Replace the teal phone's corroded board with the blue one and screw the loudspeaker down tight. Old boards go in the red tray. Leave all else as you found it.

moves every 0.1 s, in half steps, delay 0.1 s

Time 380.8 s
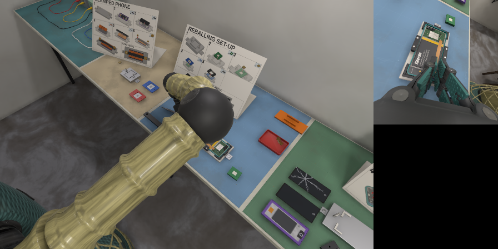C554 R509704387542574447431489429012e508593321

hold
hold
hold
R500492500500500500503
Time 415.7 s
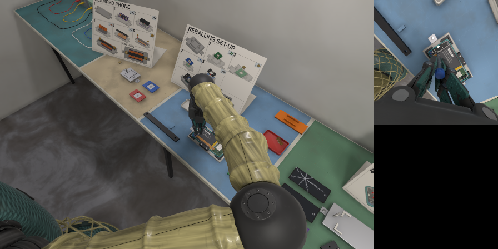C554 R510690383500600500600500491008e529594270

hold
R497498503
R497498506
hold
hold
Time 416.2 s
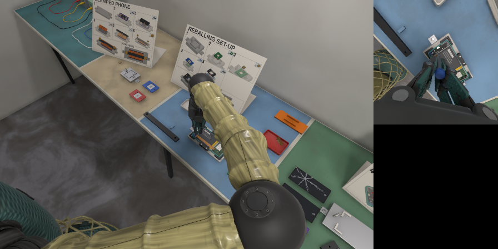C554 R510690384500600500600500491008e529594271

hold
hold
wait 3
R499502499
hold
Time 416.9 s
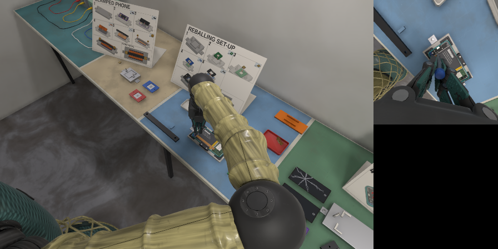C554 R510690384500600500600500491008e529594271

R497502500
hold
hold
hold
R500500500
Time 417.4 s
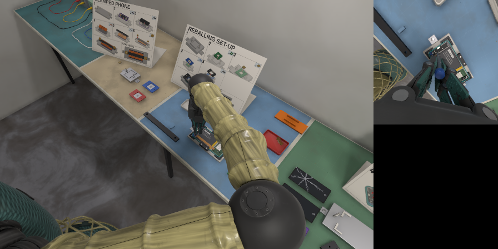C554 R510691384500600500600500491008e529594271

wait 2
R497500500500502500500
R494502500500516500500
R493502502500530500500
R492500503500538500500
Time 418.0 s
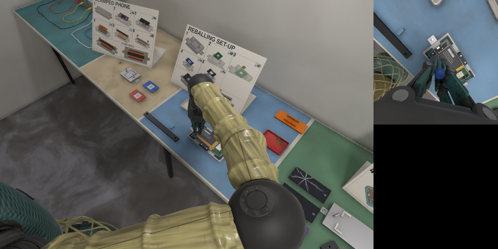C554 R510691384500600500598500479008e529593272

R492500503500540500500
R492500503500538500500
R490500502500538500500
R489500503499540499500
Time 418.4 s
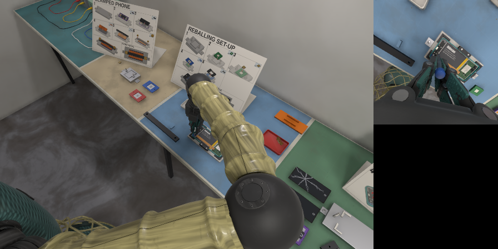C554 R508691384500600501588500452008e527590273

R492500503499540499500
R493500505500538500500
R496500504499538501500
R496500507499538501500
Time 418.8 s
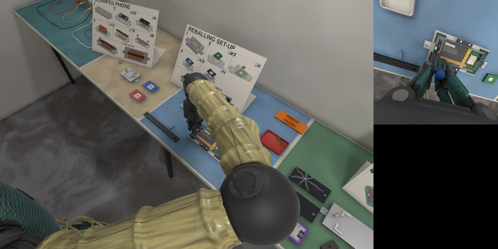C554 R506691385500600500570500428008e525586276

R495502509500538500500
R495502509500540500500
R495500509500540500500
R495500509500538500500
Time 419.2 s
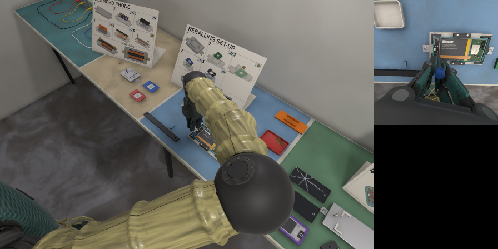C554 R506691387500600500545500411008e522583279

R495502509500538500500
R496502507500538500500
R498500509500538500500
R499500507500538500500
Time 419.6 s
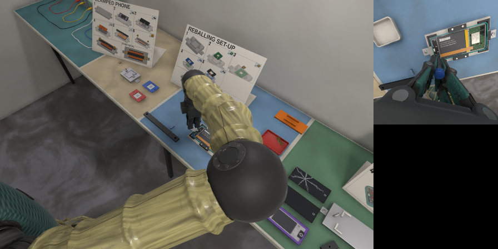C554 R505691389500600499518499402008e520579282

R499500507500538500500
R500500508501540499500
R500500508501540499500
R500500508500538500500
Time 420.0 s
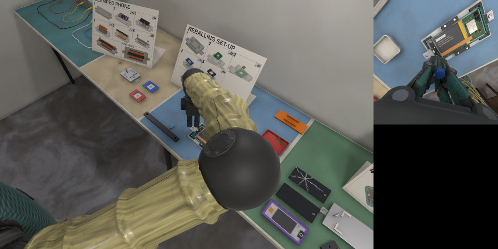C554 R505691390500600500488500401008e517575285

R500500508500538500500
R500502508500538500500
R502500507500538500500
R503500508500538500500
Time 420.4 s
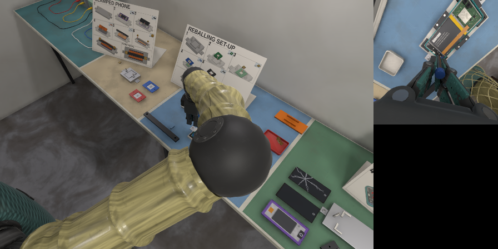C554 R505691392500600500460500408008e513572289

R503502508500538500500
R505502507500540500500
R503500506500540500500
R503500506500538500500
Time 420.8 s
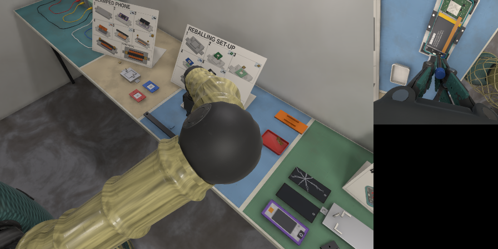C554 R506691394500600500435499424008e510569292

R506502505500538500500
R506500505501538499500
R506500505501538499500
R506500505500538500500
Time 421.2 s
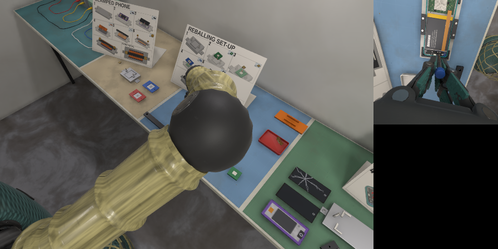C554 R508691395500600500416500446008e506566295

R507502504500538500500
R506502503499540499500
R506504503499540499500
R507502501500538500500
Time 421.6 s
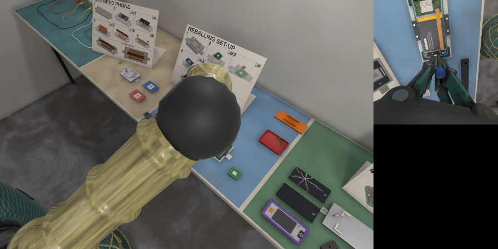C554 R509691396500600500404500474008e502563299

R507502501500538500500
R510502501500538500500
R507502501500538500500
R508502500501538499500
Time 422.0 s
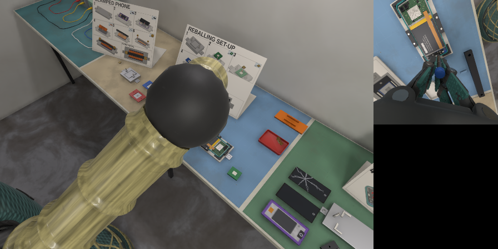C554 R511691396499600500400499502008e498560301

R507502498501538499500
R507502498499538499500
R507502498499536499500
R504502498500522500500
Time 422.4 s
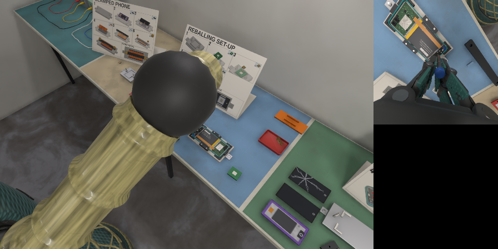C554 R513691396499600500404500527008e495558304

R501502499500508500500
hold
hold
hold
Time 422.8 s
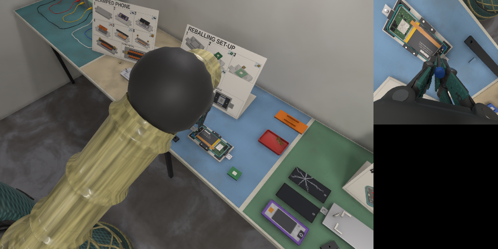C554 R513691395499600500406499534008e494557305

hold
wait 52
R500496500
R497492500501492499500
R489492498501452499500
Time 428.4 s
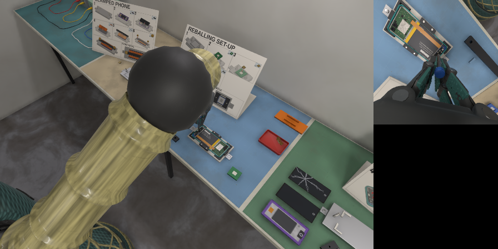C554 R513691395499600500406500534008e493557305

R480496495500410500500
R480500492500392500500e554534460
R481500491500388500500e556538457
R481498485500388500500e552538455
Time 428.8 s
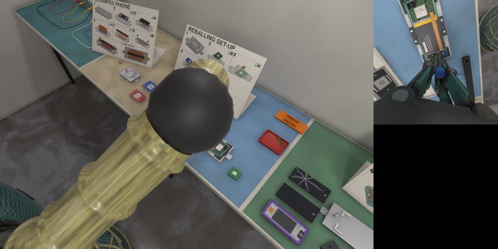C554 R509690394500600500409500459008e503563296

R479498481500388500500e548538457
R485500478500388500500
R489502476499388501500
R493500475499388501500e545542454
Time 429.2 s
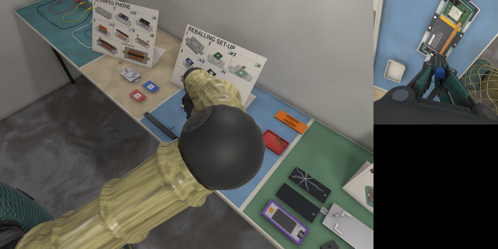C554 R506690389500600500470500405008e513570287

R495498473501388501500e543544450
R502498474501392501500e538542453
R505500474499394501500e532540459
R509502478500396500500e530540465
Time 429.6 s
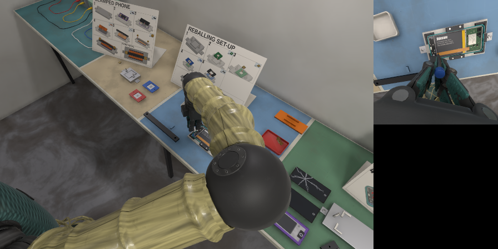C554 R506690384500600500550500413008e521580277

R511500483500398500500e527538465
R512498484500398500500e523536469
R514500485500398500500e520534472
R512500490500422500500e515526481
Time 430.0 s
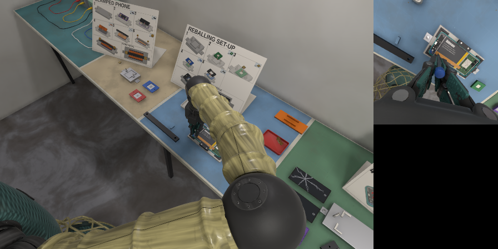C554 R509690380500600500596500473008e527587269

R507500495500462500500e507512493
Re503504500
hold
hold
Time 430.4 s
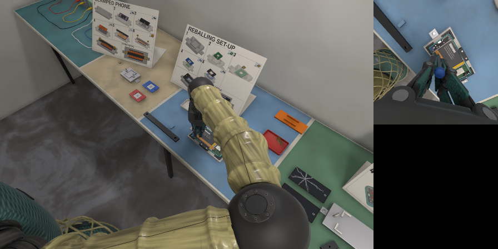C554 R510690379500600500599500489008e528589268

hold
R498498509
R497498519
R498498523
R501500520
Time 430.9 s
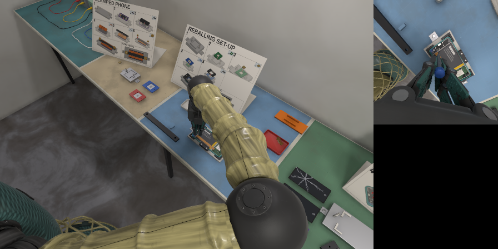C554 R510690383500600500599500489008e527589272

R500500511
hold
R499498501
hold
hold
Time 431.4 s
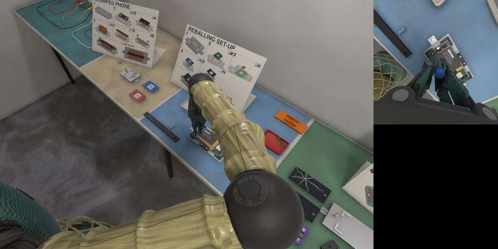C554 R510690384500600500599500489008e527588273

hold
R499502501
hold
R499502501
hold
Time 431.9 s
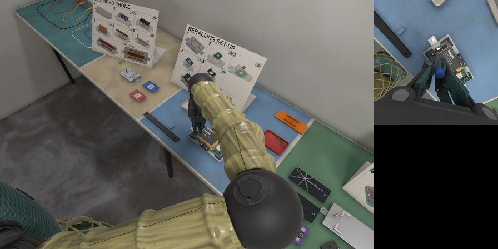C554 R510691384500600501599500489008e527588273

hold
hold
hold
hold
R500500497
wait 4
R497500500500508500500
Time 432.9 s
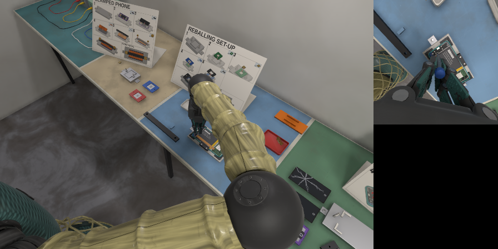C554 R510691384500600501599500489008e527589273

R494500500500524500500
R492500503499536499500
R492502503499538499500
R490502505500538500500
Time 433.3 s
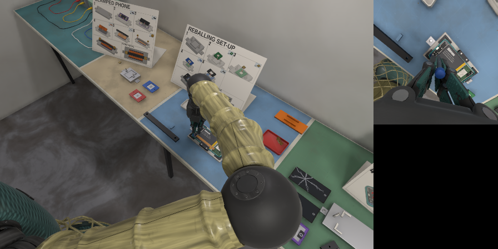C554 R509691384501600500594499467008e525586275

R492502503500538500500
R492502503500538500500
R492502503499538501500
R493502505499538501500
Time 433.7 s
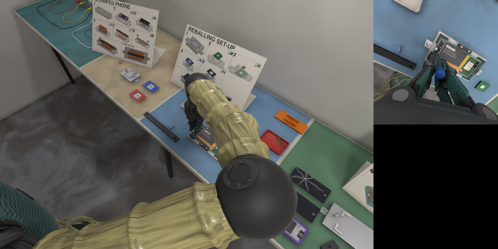C554 R507691385500600500581500441008e523582277

R495502506500538500500
R495502506500540500500
R495502506500540500500
R496502507500538500500
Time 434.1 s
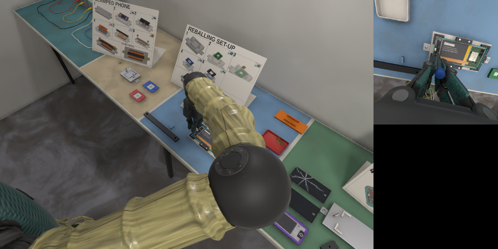C554 R506691386500600500560500420008e520579280

R496502507500538500500
R496500507500538500500
R496500507500538500500
R496500507500538500500
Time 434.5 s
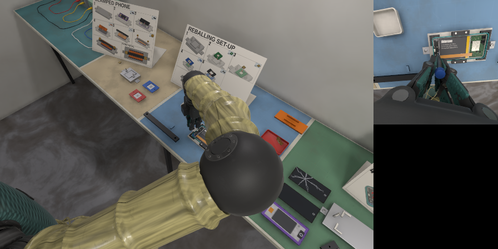C554 R506691388500600500535500406008e517575283

R496500507500538500500
R498500509500538500500
R499502507500538500500
R500502508500538500500
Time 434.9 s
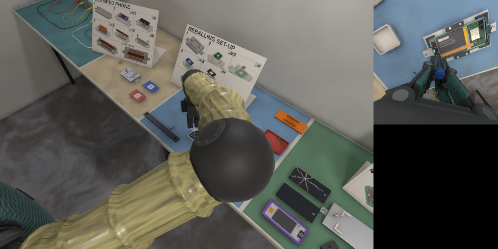C554 R505691390500600500506500400008e513571287

R500502508500538500500
R500500508500538500500
R500500508500538500500
R502502507500538500500
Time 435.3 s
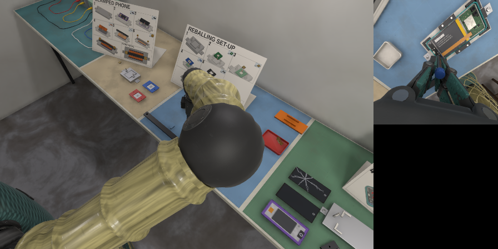C554 R505691391500600499481500402008e511569290

R502502507500538500500
R502502507500538500500
R502502507500538500500
R503502506501538499500
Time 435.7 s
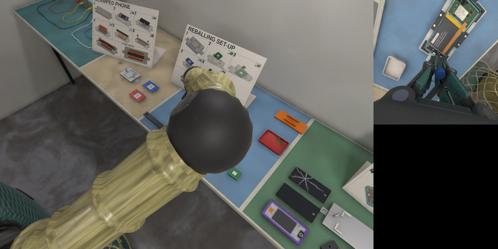C554 R506691393500600499450499413008e506565294

R505500507501538499500
R505502507500538500500
R506502505500538500500
R506502505500538500500
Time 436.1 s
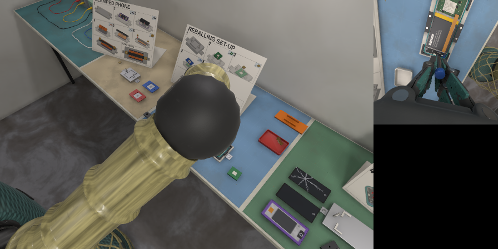C554 R507691394500600500427500431008e502562298

R504500504500538500500
R506502503500538500500
R506502503501538499500
R507502504501538499500
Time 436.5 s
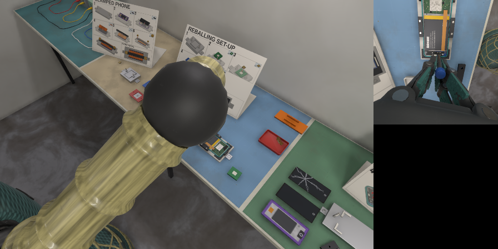C554 R508691395500600500412500452008e499560300

R507500504500538500500
R506500503500538500500
R507502501500538500500
R507502501500538500500
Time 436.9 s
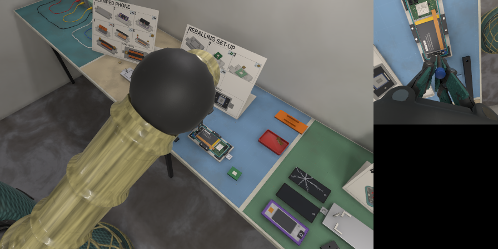C554 R510691396500600500401500483008e493557305

R507500501500538500500
R508500500501538499500
R507502498501538499500
R507502498500538500500
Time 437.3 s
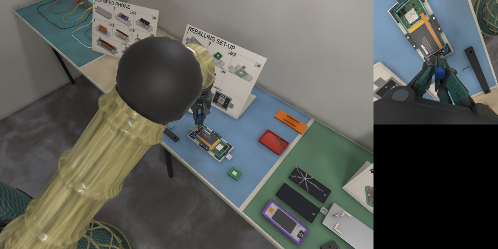C554 R512691395500600501401500512008e489554308

R507502498499538499500
R507502498499538499500
R506500497500538500500
R506500497500530500500
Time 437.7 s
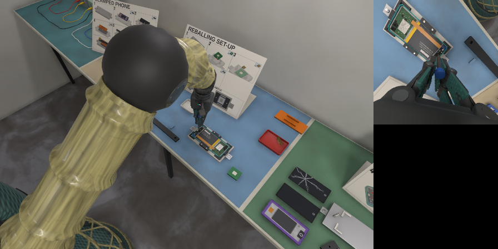C554 R513691395499600500408499540008e484553311

hold
hold
hold
R500502500500510500500
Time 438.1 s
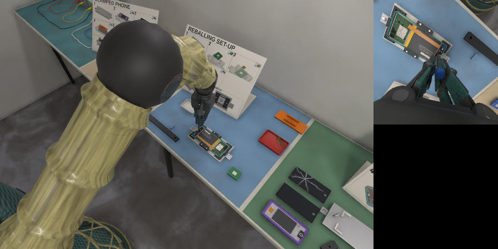C554 R514691395499600500411499546008e483552312

R503502497500526500500
R504502496500534500500
R504502496500538497500
R505502494499538499500
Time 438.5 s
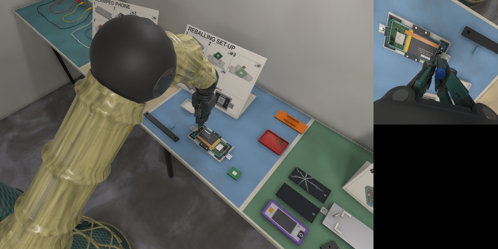C554 R515691394500600500424500565008e479551314

R503502494500538500500
R504502493500540500500
R504502493500540500500
R503502494499538499500
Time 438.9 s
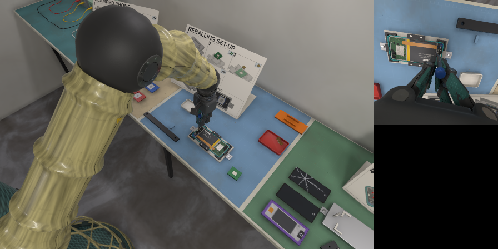C554 R516691393499600500446499584008e475550317

R503502494499538499500
R502502491500538500500
R502502491501538499500
R500500492500538497500
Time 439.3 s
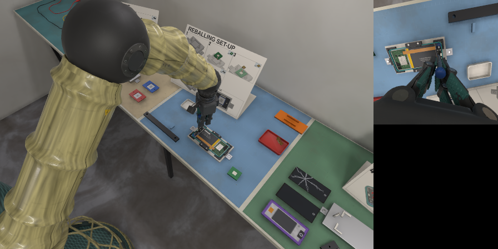C554 R516691391500600501472499596008e470548320

R498500493499538499500
R500502494500540500500
R501502493500538500500
R500502492500538500500
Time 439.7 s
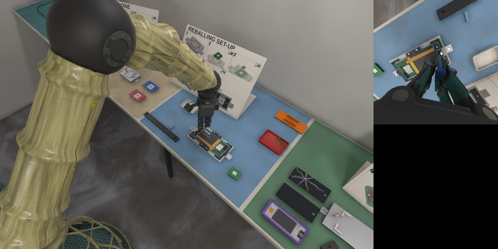C554 R516691390500600501498499600008e466548323

R498502493499538499500
R497502492499538499500
R497502492499538499500
R497502492500538500500
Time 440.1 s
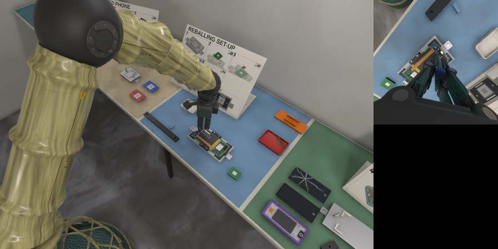C554 R516691388500600501529499596008e459547327

R495502493500538500500
R495502493500538500500
R494502495497540500500
R494502495497540500500
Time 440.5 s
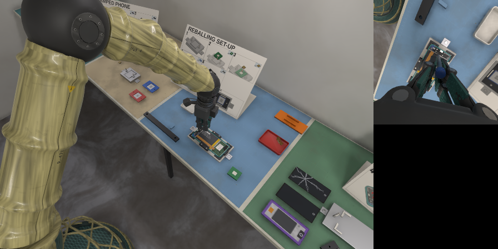C554 R515691387500600501556499583008e453547331

R494502495499538499500
R493502493500538500500
R494502495500538500500
R494502495500538500500
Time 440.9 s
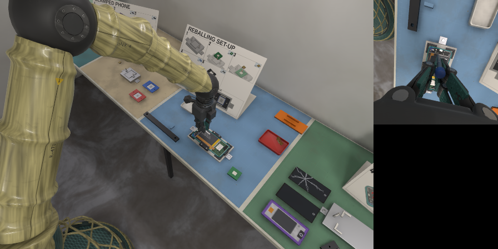C554 R514691385500600501578499563008e448548334

R493502496497538500500
R493502496497538500500
R491502498499538499500
R491500498500538500500
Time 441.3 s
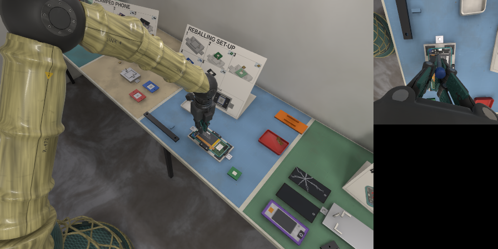C554 R513691385500600501592499538008e441549338

R491502498500538500500
R493502499499538501500
R493500499499538501500
R492500500499538499500
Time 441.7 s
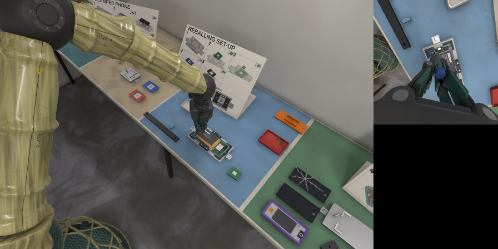C554 R512691384500600501599500514008e437550341

R492502500499538499500
R492502500500538500500
R493502502500538500500
R493500502499538501500
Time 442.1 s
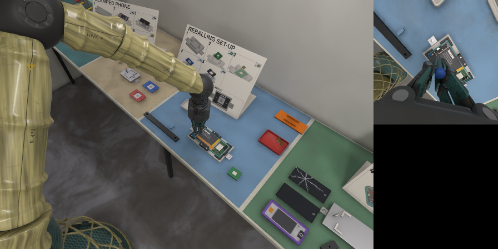C554 R510691384501600501598500481008e429553346

R493500502499538501500
R492502503500538500500
R493502502500538500500
R492502503499538499500
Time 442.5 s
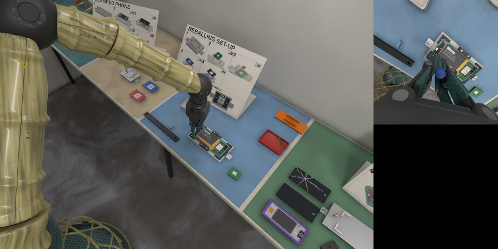C554 R508691385500600501589500454008e423556350

R493502505499538499500e486510509
R493502505500538500500e496504502
R496502504499538501500e499504501
R497502503499528501500
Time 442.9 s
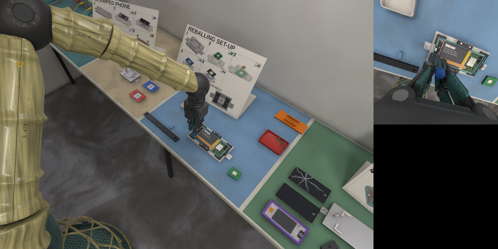C554 R507691386500600500571500430008e420558351

R497502503500514500500
hold
hold
hold
R500496500
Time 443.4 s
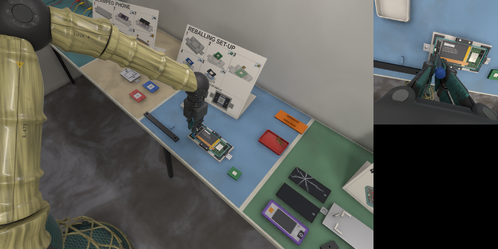C554 R507691386501600500567500425008e420558352

R501494499500490500500
R507494493500450500500
R514498488500408500500
R519498491500388500500
